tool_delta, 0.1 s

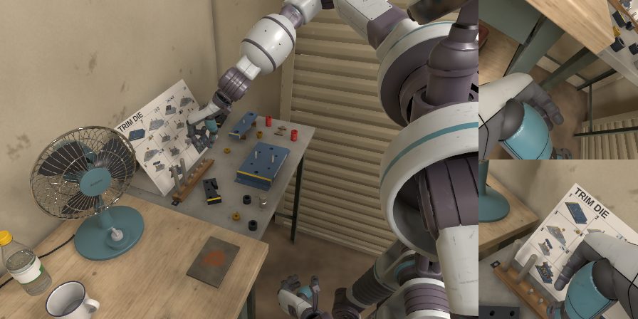R -153 660 937, -1 100 0, -98 -1 18, 9, tips 21 37 153, 23 79 155, 8 54 93. L 167 917 547, 47 39 79, 84 -49 -25, 40, tips 21 -27 153, 30 -88 155, 6 -88 154. Base. Camera 1695, -2 62 78, 100 4 0

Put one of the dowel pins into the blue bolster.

R467506542498501496499t500500500i499500501m500500501 L500500500t499500500 B500500500
